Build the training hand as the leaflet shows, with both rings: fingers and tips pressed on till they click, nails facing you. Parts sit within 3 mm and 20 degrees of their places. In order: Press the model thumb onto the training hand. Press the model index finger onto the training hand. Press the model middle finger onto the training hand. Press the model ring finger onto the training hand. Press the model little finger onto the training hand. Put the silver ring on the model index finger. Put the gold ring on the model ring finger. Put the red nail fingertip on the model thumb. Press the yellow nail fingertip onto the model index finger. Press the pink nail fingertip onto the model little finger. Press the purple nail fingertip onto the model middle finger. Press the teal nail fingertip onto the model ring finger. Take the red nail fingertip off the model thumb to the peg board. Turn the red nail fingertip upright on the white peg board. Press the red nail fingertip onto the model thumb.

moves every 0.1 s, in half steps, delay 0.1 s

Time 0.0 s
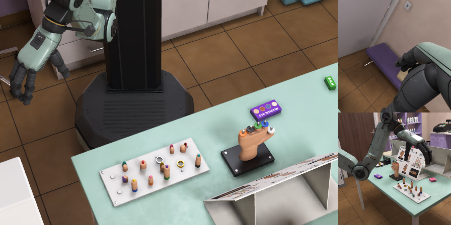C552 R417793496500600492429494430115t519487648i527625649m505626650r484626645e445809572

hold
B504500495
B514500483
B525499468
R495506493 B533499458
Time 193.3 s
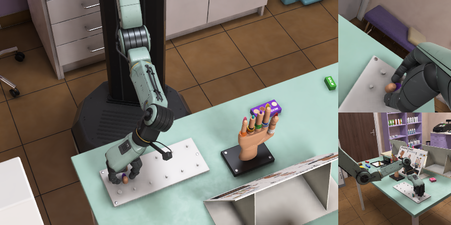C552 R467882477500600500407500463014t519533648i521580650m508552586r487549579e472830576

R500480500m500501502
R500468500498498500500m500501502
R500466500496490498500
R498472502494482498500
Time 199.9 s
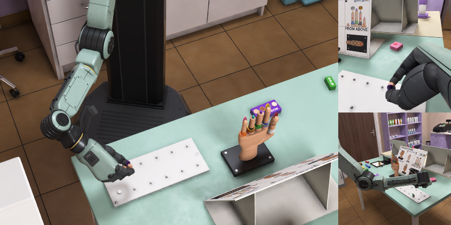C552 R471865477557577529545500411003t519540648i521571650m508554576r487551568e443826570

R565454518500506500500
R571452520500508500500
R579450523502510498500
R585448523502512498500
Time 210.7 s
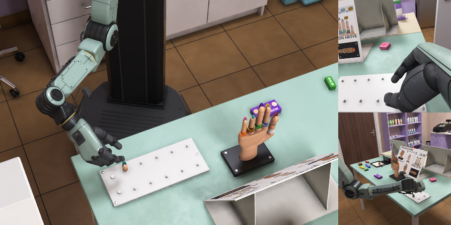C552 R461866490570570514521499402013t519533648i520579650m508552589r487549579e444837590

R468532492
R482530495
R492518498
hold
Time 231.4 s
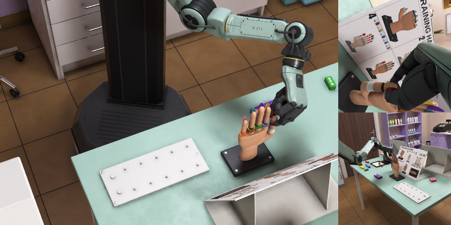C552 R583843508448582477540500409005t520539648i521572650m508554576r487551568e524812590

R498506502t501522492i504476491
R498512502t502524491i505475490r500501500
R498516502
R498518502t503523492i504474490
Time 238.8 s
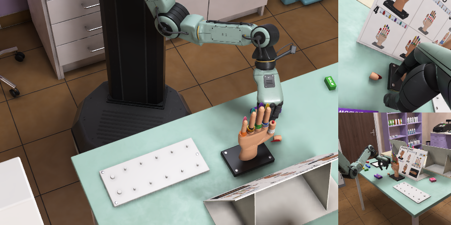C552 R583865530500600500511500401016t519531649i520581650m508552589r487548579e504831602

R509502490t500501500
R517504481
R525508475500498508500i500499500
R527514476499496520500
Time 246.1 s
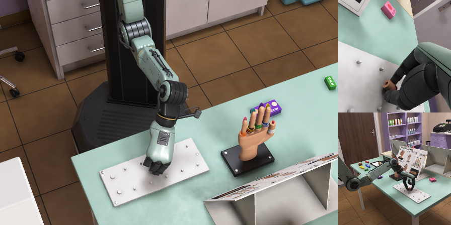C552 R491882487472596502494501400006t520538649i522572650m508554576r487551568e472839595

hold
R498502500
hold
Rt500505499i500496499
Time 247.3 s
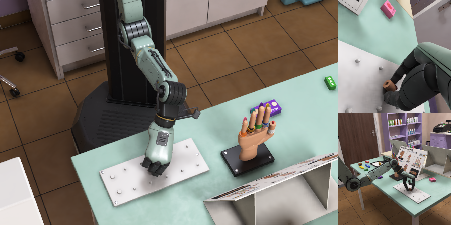C552 R490882487472596502494500400010t520534649i521574650m508553578r487550570e472839595

Ri499508500m500497506r500499507
Rt500499500i499505500m500498505r500499506
Rt499500499m500499504r500499504
Ri499499500
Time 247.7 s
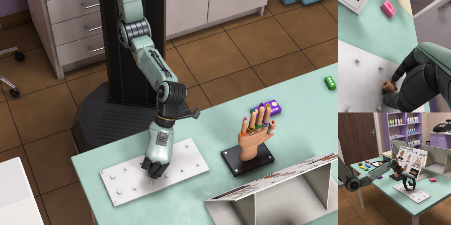C552 R490882487472596502494500400017t520531649i520584650m509551585r487549578e472839595

Rt499501500i500497500m499502505r500500502
Rt500503500m499502503r500500501
Rt501508499i501493499m500502500r500500498
Rt501513497i501489497m500500496r500500496
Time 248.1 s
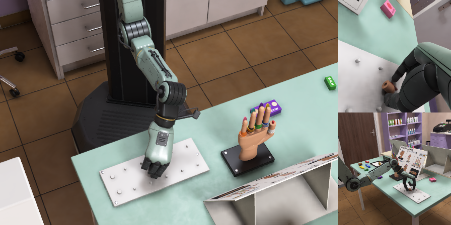C552 R490882487472596502494500400015t519533649i520582650m508552589r487548580e472839595

Rt500498500i500499500m500500501r500500501
Rm500500503
Rt499492502i499504502m500500503r500500503
Rt500497501i500503501m500501501
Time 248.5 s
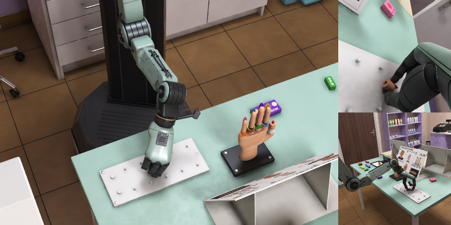C552 R490882487472596502494500400014t519533648i520579650m508552589r487548580e472839595

hold
hold
R498498500499500484500
R496498500498500470500i499501500
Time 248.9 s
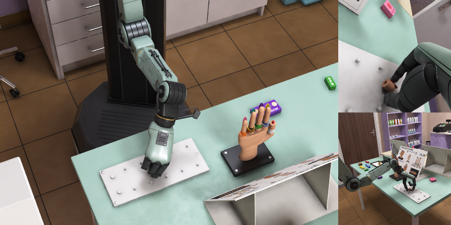C552 R490882487474596502494500400015t519532649i521581650m508553589r487548580e472839595

R492498502498500464500i499500500
R492496500498500464500i500499500
R492498500498500464500
R494500502498498464500
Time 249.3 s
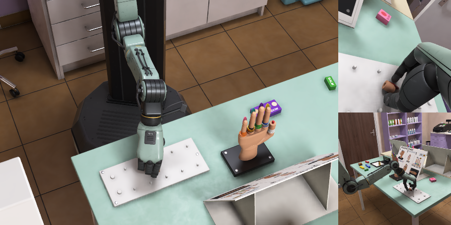C552 R490882487504600500494501400015t519532649i520581650m508553589r487548580e465841600

R494500500496500464500
R492502500496500464500
R492504502498500464500
R492504502498500464500
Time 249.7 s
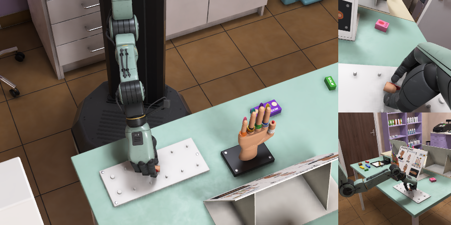C552 R490882487531595498495500400015t519532649i521580650m508553589r487548580e461843603

R492506500498500464500
R492506500498500464500
R494506500498500464500
R494508502498500464500
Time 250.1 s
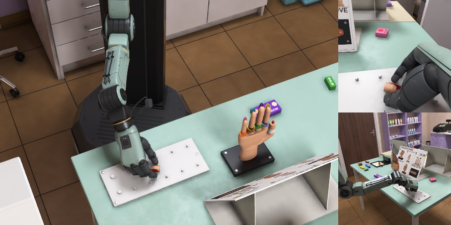C552 R489883487557582497495500400015t520532649i521580650m508553589r487548580e458843605

R494510502498498464500
R494510500498498466500
R498508500499500478500
hold
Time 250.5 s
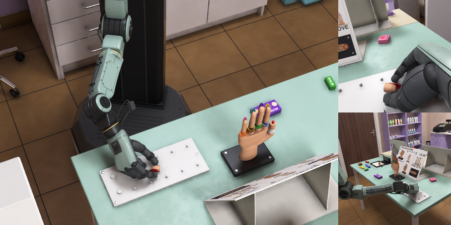C552 R489883487574567497496500400015t521532649i521580650m508553589r487548580e455843604

Rt498500500
hold
Rt498502500i500497500
Rt499505500i501494500
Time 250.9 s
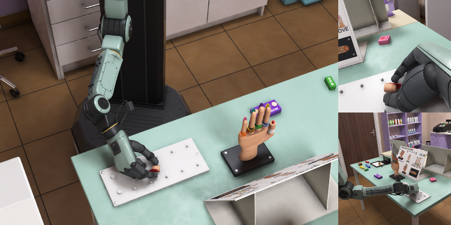C552 R489883487575566497496500400014t521533649i521580651m508553589r487548580e455843604

Ri501493500
Rt499506500i501493500
Rt498505500i500494500
R500502500t499501499i500498499
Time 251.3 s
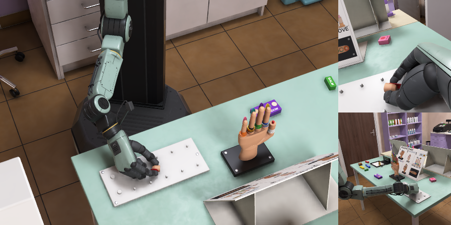C552 R489883487575566497496500400007t521537650i521573651m508553589r487548580e455843605

Rt499506498i501494498m500500499r500500499
Rt499510496i501489496m500500496r500500496
Rt499510497i501491497
R500498500t499511497i501490497m500500496r500500496
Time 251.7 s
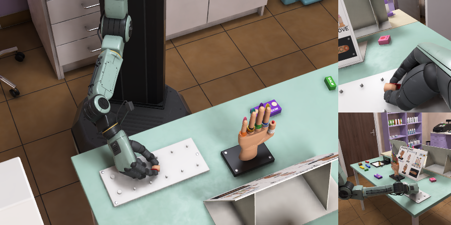C552 R489883487575567497496500400005t521538648i521572650m508553587r487548577e455843605

R500492500t500512497i502489497m500500496r500500497
R500486500t500508498i501493498m500500496r500500497
R500480500t501505499i501494498m500500496r500500497
R500474500m500500496r500501497
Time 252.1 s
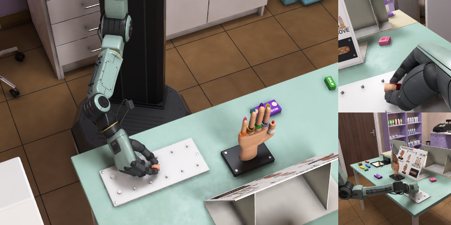C552 R489881487574567497496500400005t520538648i521572650m508553582r487548573e455843605

R500468498
R500470498r500501498
R500474500
R502484500
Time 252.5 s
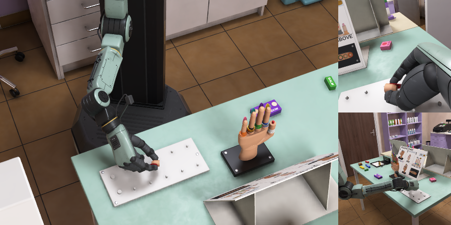C552 R489874487574567497496500400006t520537649i521572650m508553579r487550570e455843605

hold
R500500500
hold
R498498500
R490490495
R482482491500502502500
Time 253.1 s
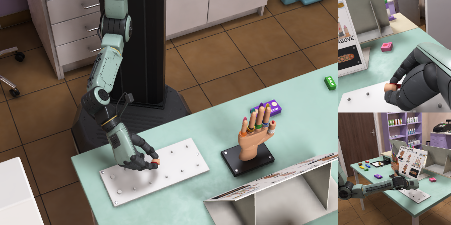C552 R489873487574567497496500400006t520537649i521572650m508553579r487550570e455843604

R479484489499504510500
R479492489501506518500
R488496491501508526500
R498498496502510532500
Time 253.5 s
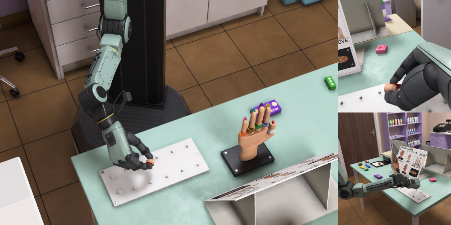C552 R484871485567574494492500400006t520537649i521572650m508553579r487550570e456842603

R500498498502512534500t502508498r500501499
R500498498502512534500t502509498i501492498m500501498
R500498498504512534500t502511497i501491497r499501498
R500498496504512534500t501512497i501490497m500501498r499501498
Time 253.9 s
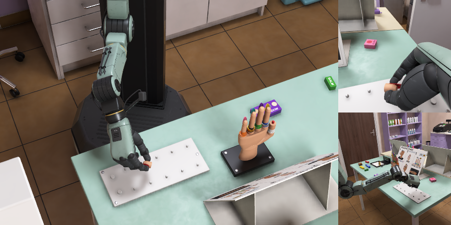C552 R483871484549587491484499401006t521537649i521572650m508553579r487550569e458843603

R502500496506510532500t501513497i502488497
R502502496506512532500t501513496i502488496m500500499
R502500496506512534500
R502502498508512535500m500500499
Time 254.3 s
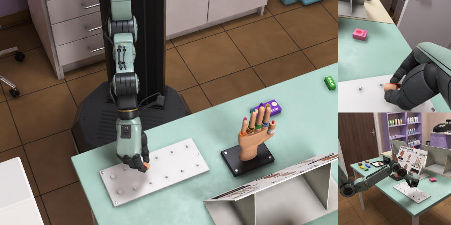C552 R482871483521597492474497403005t520538649i521572650m508554576r486551567e463841599

R502502496508512533500
R502502494508512533500
R502504496510512533500
R502504496510512533500
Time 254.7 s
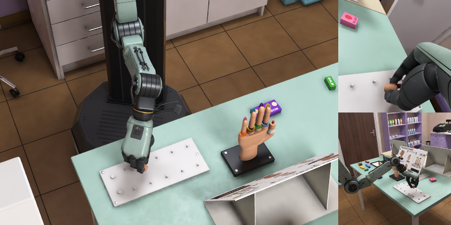C552 R481872482498600496467496406005t520538648i521572650m508554576r486551567e467840595

R502504494510514533500
R502506494512514531500
R502506496514512531500
R502508496514512531500
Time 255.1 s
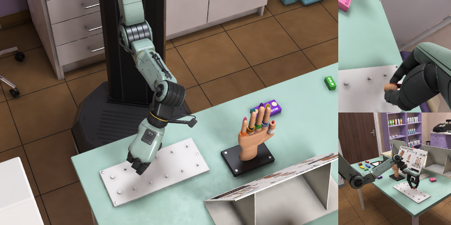C552 R480873482474596506459494409005t520538648i521572650m508554576r486551567e474836587

R502508494512514531500
R502508494512514529500
R500508496514512527500
R500508496514512527500
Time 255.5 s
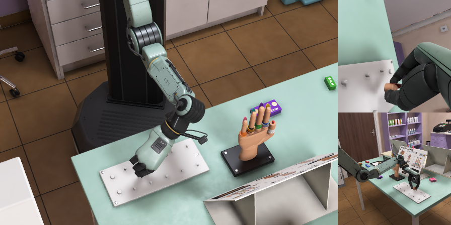C552 R480874481452585521450493414005t520538648i521572650m508554576r486551567e484826574

R500512494513512523500
R500516494511508519500
R500520498507506512500
R500524500
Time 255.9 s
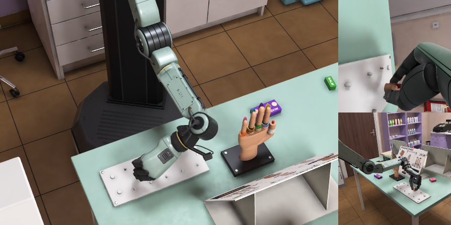C552 R479877481440573533444492417005t520538648i521572650m508554576r486551567e491816564

R500524500500500500500
R498520500t502511497i501490497
R500514500t502507498i501494498
Rt502505499i501495499m500500501r500500501
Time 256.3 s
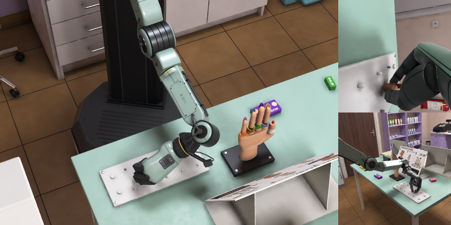C552 R479882481440573534444492418006t521538648i521572650m508554576r486551567e492814562

Rm500499502
Rr501499502
hold
Rt501503499i500496499
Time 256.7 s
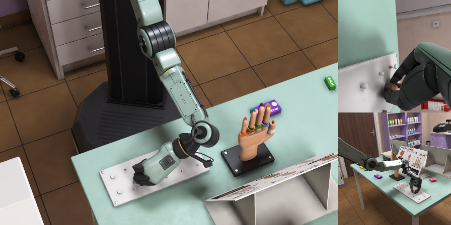C552 R479882481440573533444492418006t521538648i521573651m508553578r487551569e491814562

Rt500501500i500499500m500501499r499501499
Rt500499500i500501500
hold
Rt500499500i500501500
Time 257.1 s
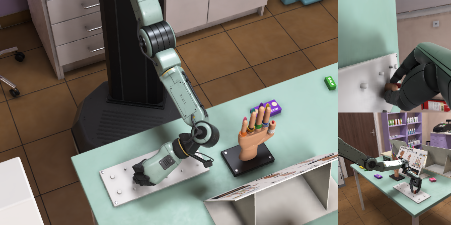C552 R479882481440573533444492418008t520537649i521574651m508554577r486552568e491814562

Rt501498500i500501500
Rt500495500i499505500
Rt500494500i499507499m500499505r501498505
Rt499496500m500500505r501497508
Ri499503500m500499508r501497508
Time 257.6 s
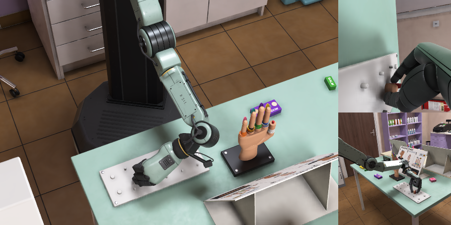C552 R479882481440573533444492418014t520533649i521578650m508554578r486551569e491814562

Rt499500500m499501505r500499506
Rm500500503
Rm500500503r500500502
Rm500500503
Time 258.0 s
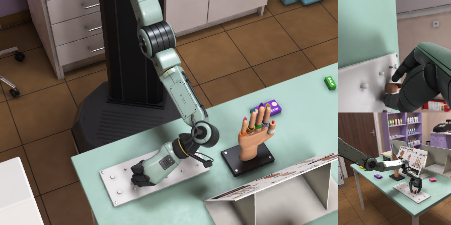C552 R479882481440573533444492418017t519531649i520582651m508554585r486548578e491814562

Rr500500501
Rm500500502
hold
R500496500
R500486500m500499501
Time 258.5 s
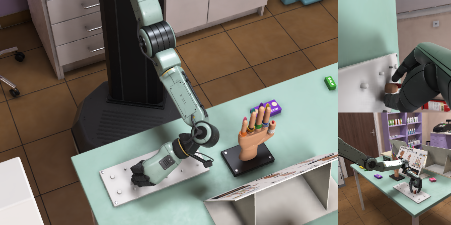C552 R479882481440573533444492418017t519531649i520582651m508553589r487548579e491814563

R498476500
R498466500
R500464500500496500500
R502470502500490500500
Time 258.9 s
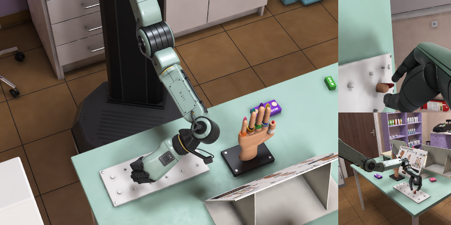C552 R479875481440573532445492417016t519531649i520581651m508552589r487548579e490817565

R502478504502480500500
R500486506502470502500
R500492506502466502500
R500498506502464500500
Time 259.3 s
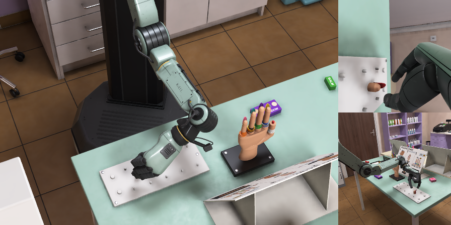C552 R479871481434573520463493407016t519531649i520581650m508552589r487548580e486827576

R502500504500464498500
R500500504500464498500
R498500506502464500500
R498502506502464500500
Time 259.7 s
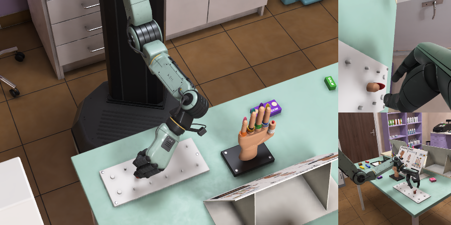C552 R479871481432573502491494401016t519531649i520581650m508552589r487548580e479835587

R500502506502466498500
R498500506502466498500
R498500504502464498500
R498500504502464498500
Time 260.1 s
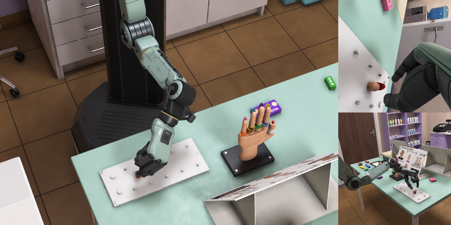C552 R479871482434574485518496402016t519531649i520581650m508552589r487548580e473840597

R498500506502464498500
R498500506502464498500
R496500504502464498500
R496500504502464498500
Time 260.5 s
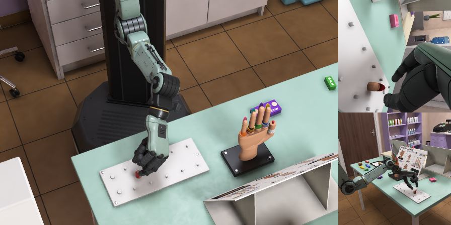C552 R479871482442575469545497411016t519531649i520581650m508552589r487548580e467843605

R496500504504464498500
R496500504504464498500
R496500502504466498500
R496500502504466498500
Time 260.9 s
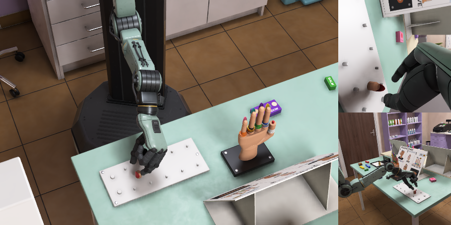C552 R479871482453577456568499426016t519531649i520581650m508552589r487548580e463844609

R494500502504464498500
R494500502504464498500
R496500502504464498500
R496500502504464498500
